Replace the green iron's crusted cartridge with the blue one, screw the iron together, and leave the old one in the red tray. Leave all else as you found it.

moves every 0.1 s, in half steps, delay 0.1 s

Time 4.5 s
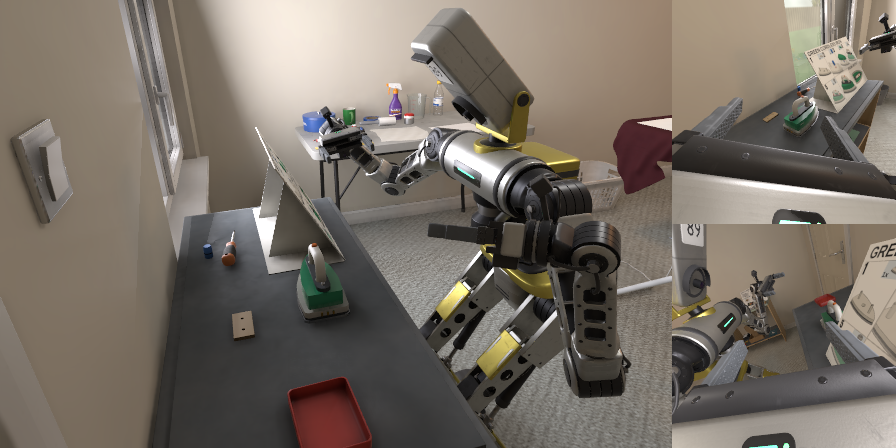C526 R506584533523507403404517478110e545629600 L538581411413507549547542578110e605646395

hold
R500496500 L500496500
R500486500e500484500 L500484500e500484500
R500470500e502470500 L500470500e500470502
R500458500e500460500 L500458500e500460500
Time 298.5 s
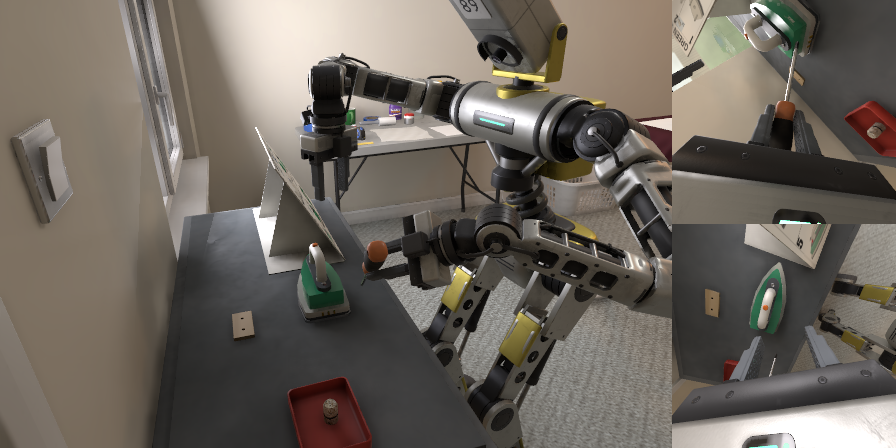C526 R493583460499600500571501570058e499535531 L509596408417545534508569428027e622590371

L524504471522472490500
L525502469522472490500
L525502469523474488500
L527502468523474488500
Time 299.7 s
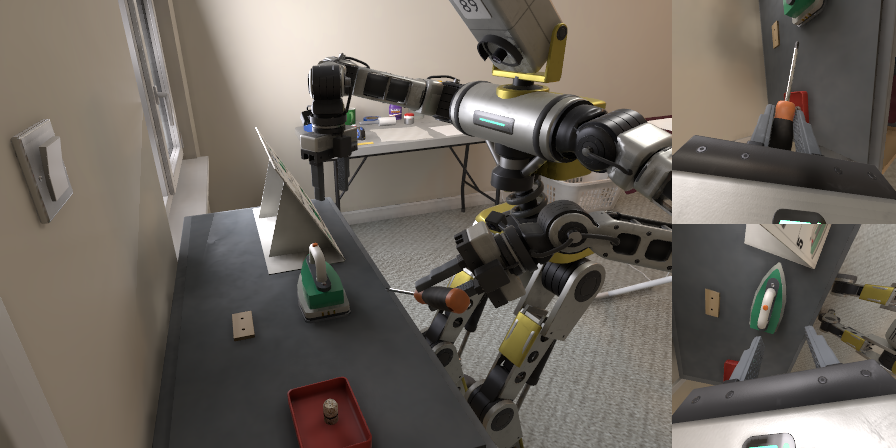C526 R493583460499600500571501570058e499535531 L530598386418556509556583491027e645579372

L541502463524474486500
L541502462525476489500
L543500462525476489500
L546500461525476489500
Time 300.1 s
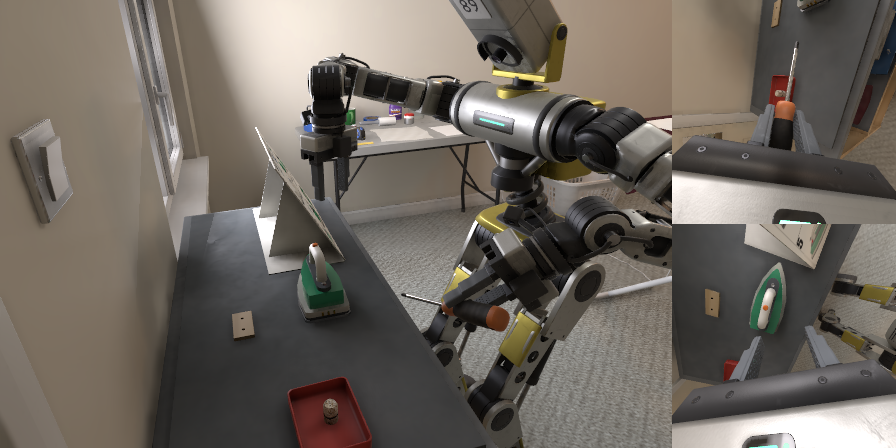C526 R493583460499600500571501570058e499535531 L539598378422562505562576517027e651585378

L546500461525474489500
L548502462525474489500
L548502460525476489500
L549500459525476489500
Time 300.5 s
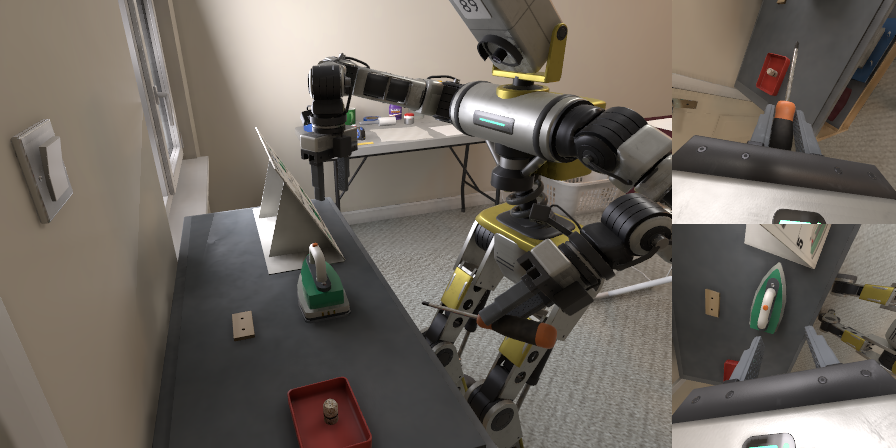C526 R493583460499600500571501570058e499535531 L550598369427568502562566543027e655589383

L551500459526476490500
L551498459526476490500
L552498457525476489500
L554498458524476491500e512496508
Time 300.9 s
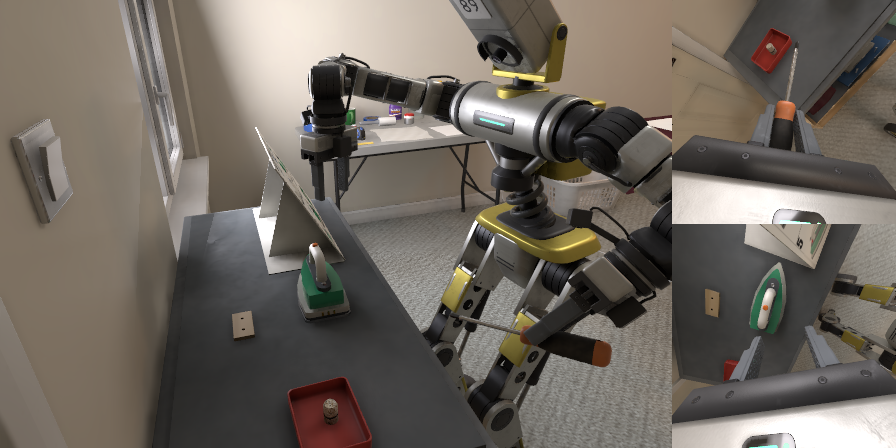C526 R493583460499600500571501570058e499535531 L561598360432573503557550566027e657591385

L556500459526474492500
L556498457526474492500
L557498455526476492500
L557498455526476492500
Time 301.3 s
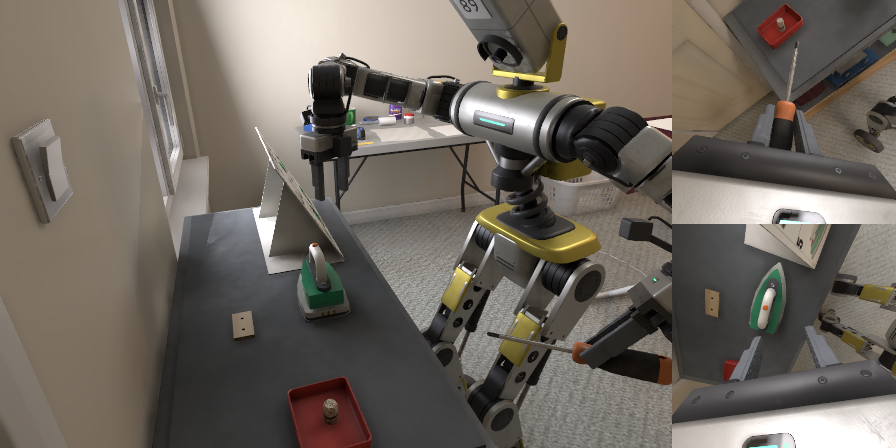C526 R493583460499600500571501570058e499535531 L574598350435576505545532584027e659590387

L558496454525474494500
L560496454525474494500
L562498455525474494500
L560498454523474493500
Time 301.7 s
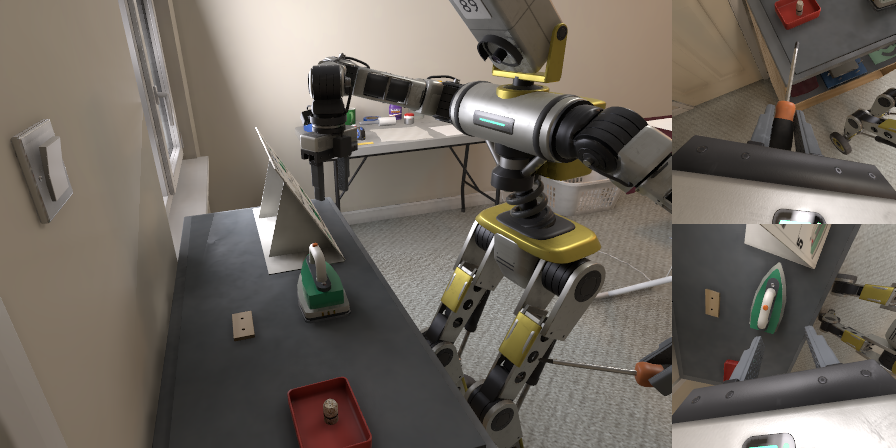C526 R493583460499600500571501570058e499535531 L587597340438578508528512595027e660588386

L553498460520478494500
L540498470515482496500
L523498484508490497500
hold
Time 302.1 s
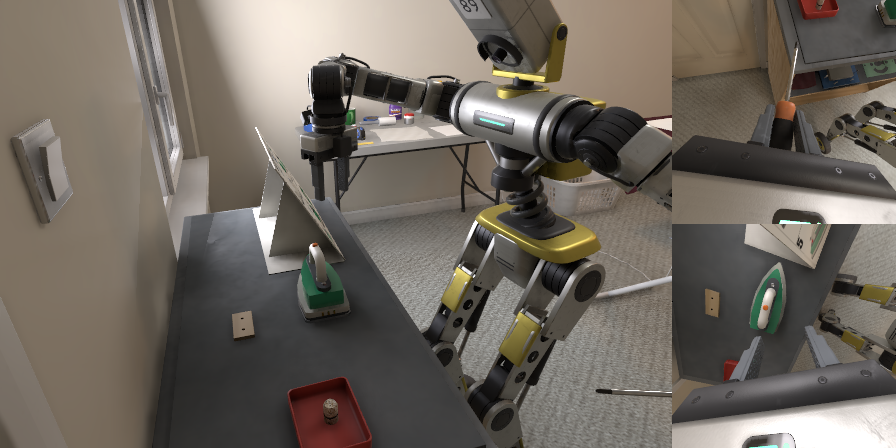C526 R493583459499600500571501570058e499535531 L596597334439579509516500599027e660587385

L500500500
hold
hold
B500500496
B500500489
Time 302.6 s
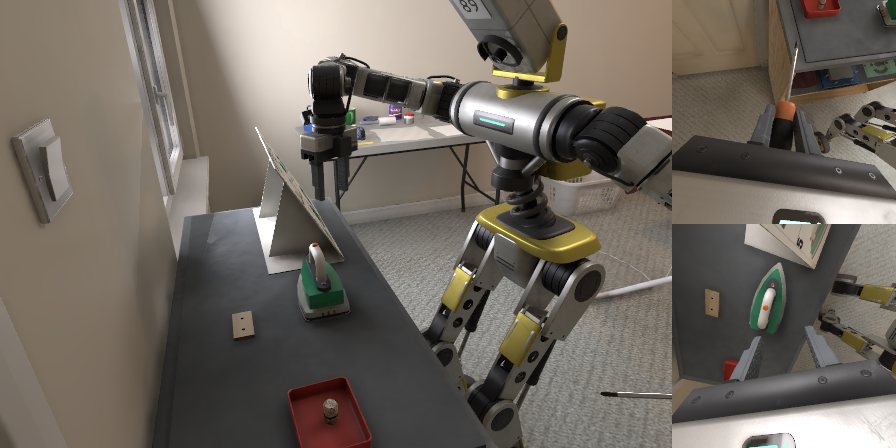C526 R493583460499600500571501570058e500535532 L595597334439579510516500599027e660586385

B500500481
B499500473
R499500502 L498500499 B499500465
B499500459
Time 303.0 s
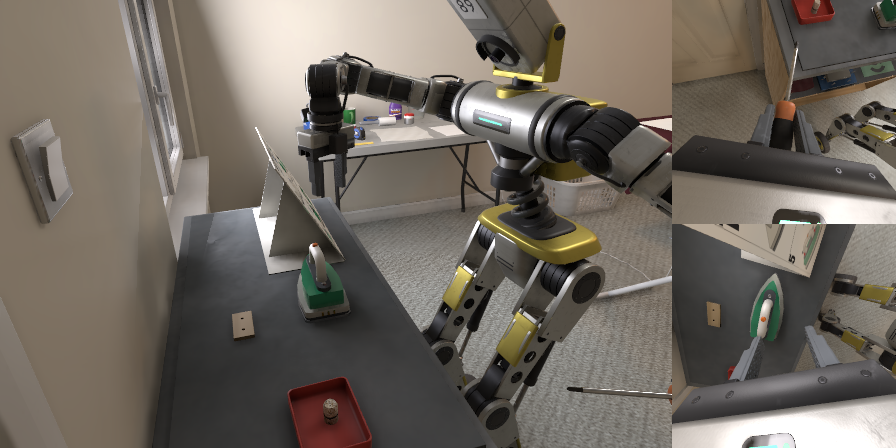C526 R491583469499600500577501564058e503535540 L583597335440579514524500597027e651586381

B500500452
B499500446
R499500502 L498498501 B499500440
B499500435
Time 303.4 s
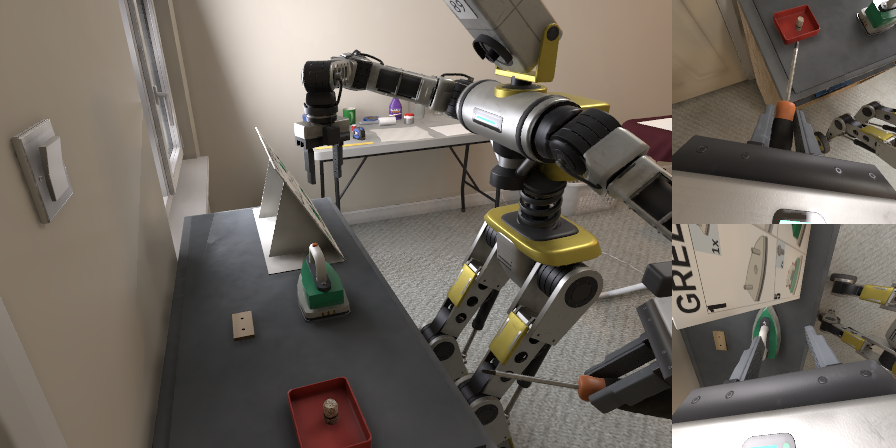C526 R489583488499600500586501551058e513535556 L558597341444579524539500592027e633586375

B499500430
B499500427
B499500424
B499500421
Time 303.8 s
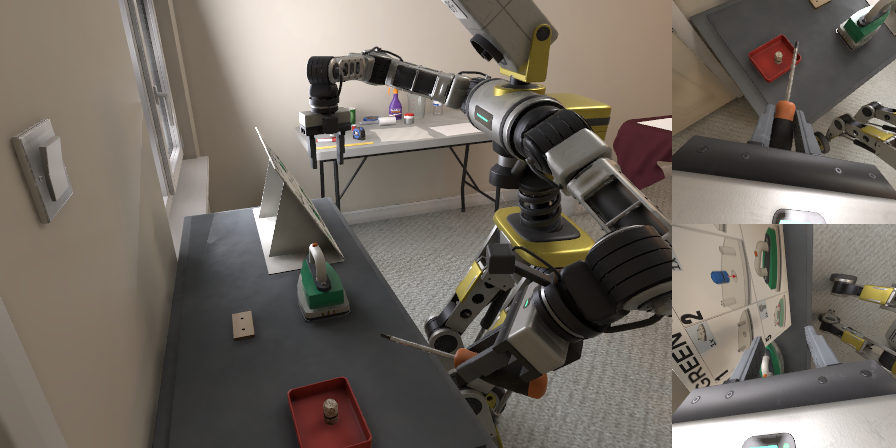C526 R492583514499600500595501530058e530535575 L526597355450579536559500581027e606586372

B498500419
B498500418
B499500418
B499500419
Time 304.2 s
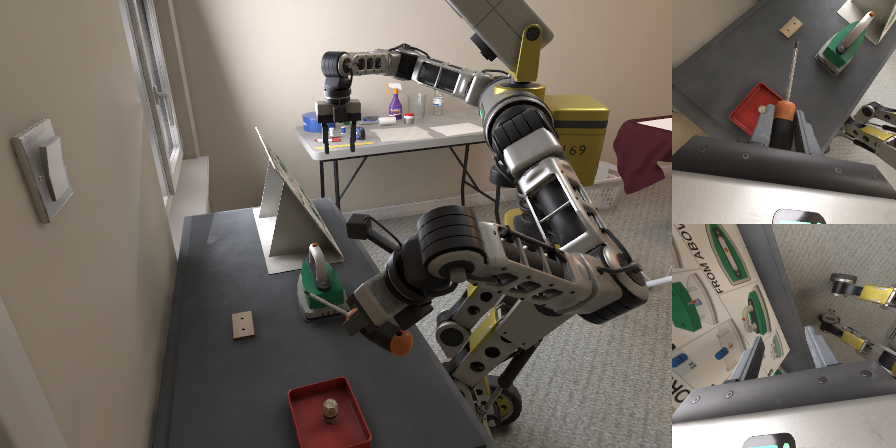C526 R500583539499600500600501509058e547535588 L498597376459579546575500566027e584586374

L498500501 B499500420
B499500422
B499501425
B498500429
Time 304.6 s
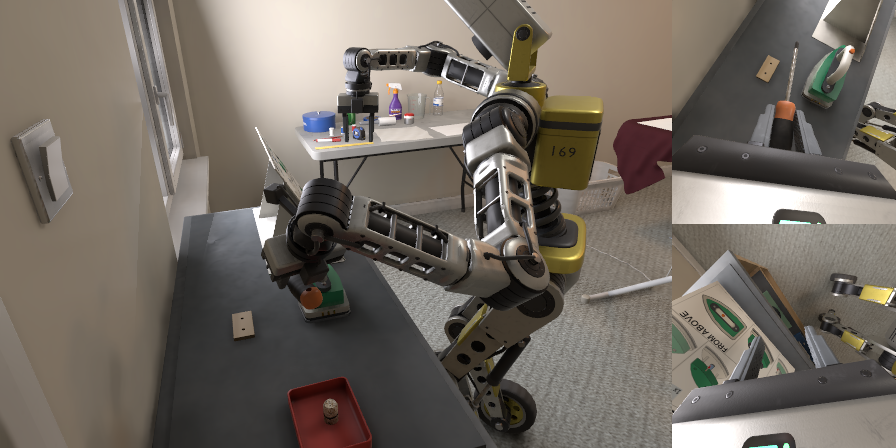C526 R517583565499600500598501482058e579535601 L471597410473579555590500544027e550586386

B498500433
L502498499 B499500437
B500500443
B500500449
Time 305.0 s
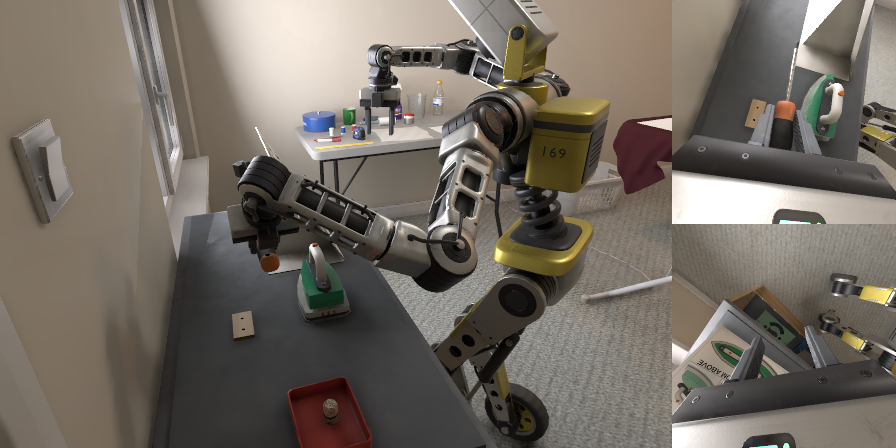C526 R533583581499600501593501463058e601535604 L458597437484579559597500525027e531586398

L501500499 B499500456
B499500463
R499500499 B499500470
L500500497 B500500477
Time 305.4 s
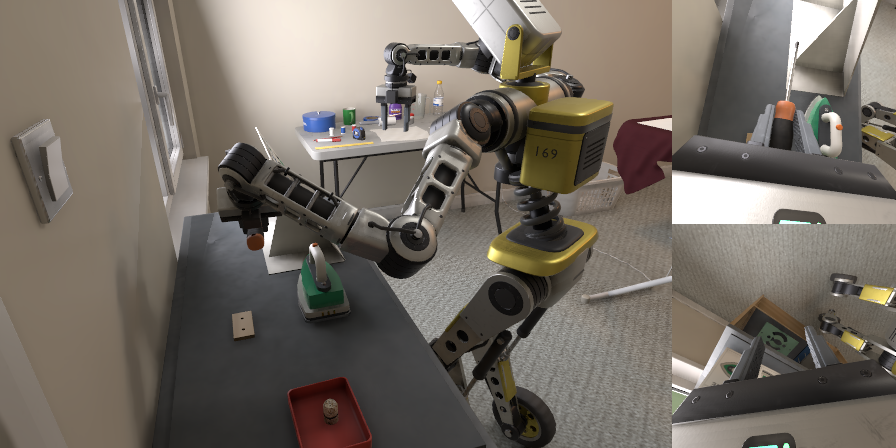C526 R544583589499600501588501452058e615535604 L453597455491579561599500514027e521586408

B500500485
R498500499 B500500493
L501500498
hold
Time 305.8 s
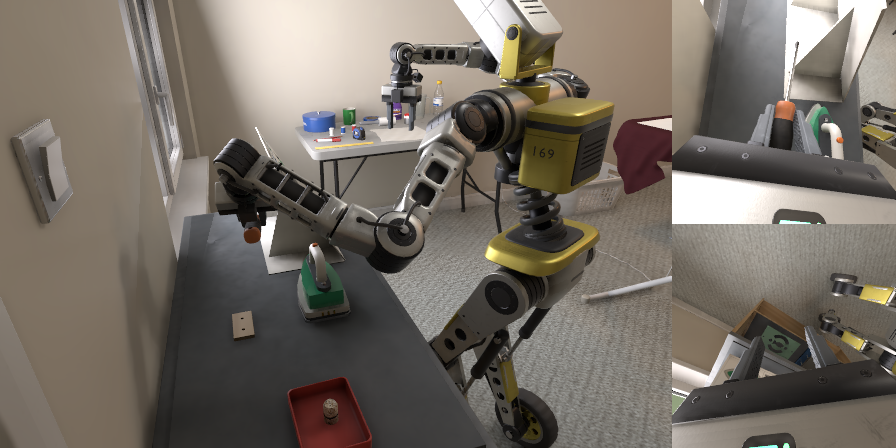C526 R547583590500600501586501450058e618535603 L452597459493579561599500511027e519586410

hold
L500498500
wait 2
L500500500
E510499
E533497
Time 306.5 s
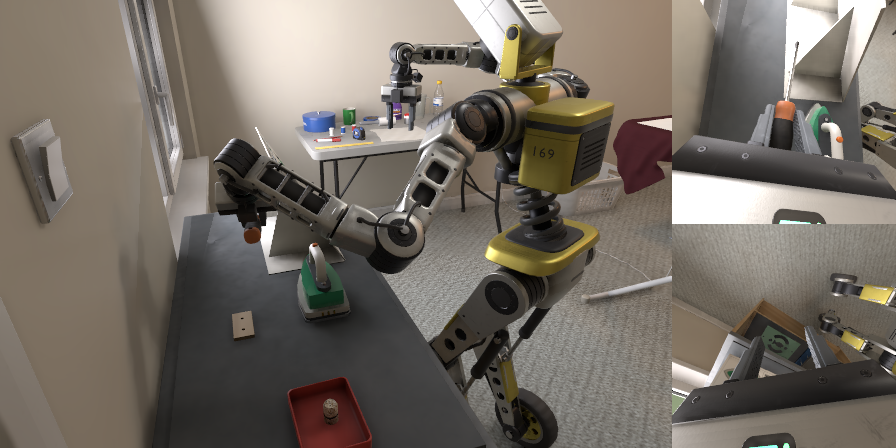C526 R547583590500600501586501450058e618535603 L452597458493579561599500511027e519586410

E565494
E598492
E624489
E640488
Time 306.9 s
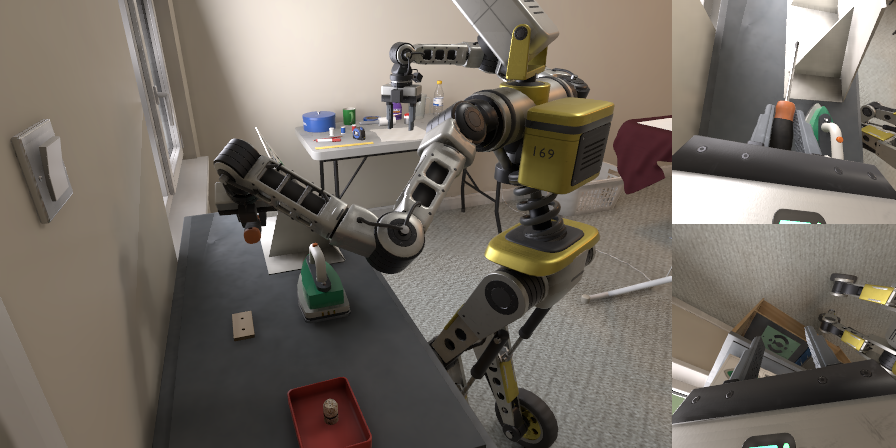C526 R547583590500600501586501450058e618535603 L452597458493579561599500511027e519586410

E644487
E637488
E617490
E587492
